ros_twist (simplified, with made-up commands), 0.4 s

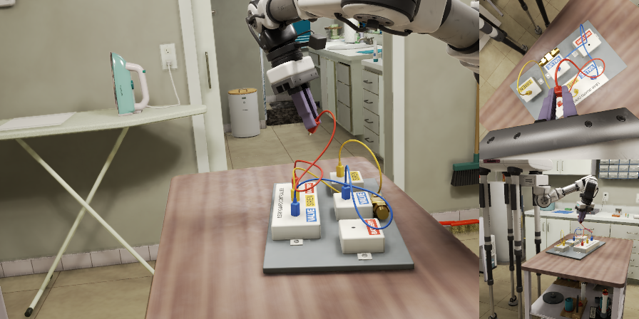R 565 -120 202, -29 21 -94, 60 80 -1, 12. Base. Camera 762 861 420, -5 -96 -27, -99 8 -9

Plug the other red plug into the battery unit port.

twist: {linear: {x: -0.016, y: 0.152, z: 0.000}, angular: {x: 0.15, y: 0.27, z: 0.65}}
gripper: {position: 0.000}
cmd_vel: {linear: {x: 0.000, y: 0.000}, angular: {z: 0.000}}
